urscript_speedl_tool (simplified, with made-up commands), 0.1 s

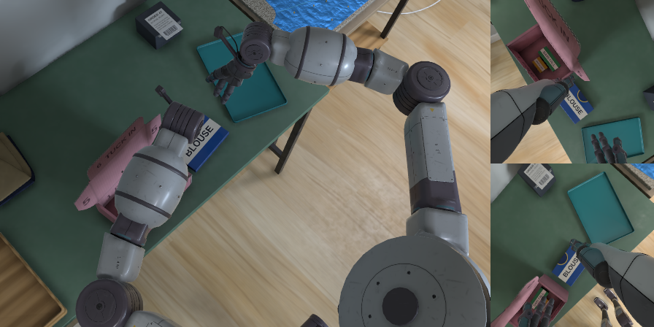R 39 1274 729, -54 54 -65, 21 83 52, 35, tips 72 128 92, 37 178 120, 6 190 126. L 9 1274 685, 46 54 70, 45 -83 34, 35, tips 72 -128 92, 37 -178 119, 6 -190 126. Base. Camera 1509, 11 91 39, 99 -11 0

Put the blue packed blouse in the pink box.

right: speedl(in_tool([0.000, 0.000, 0.000, 0.00, 0.00, 0.00]), a=5)
right: rq_move(178)
right: set_thumb([0.000, 0.000, 0.000])
right: set_index([0.000, 0.000, 0.000])
right: set_middle([0.000, 0.000, 0.000])
left: speedl(in_tool([0.005, 0.002, 0.004, 0.00, 0.00, 0.00]), a=5)
left: rq_move(180)
left: set_thumb([0.000, 0.000, 0.000])
left: set_index([0.000, 0.000, 0.000])
left: set_middle([0.000, 0.000, 0.000])
set_base([0.000, 0.000, 0.00])
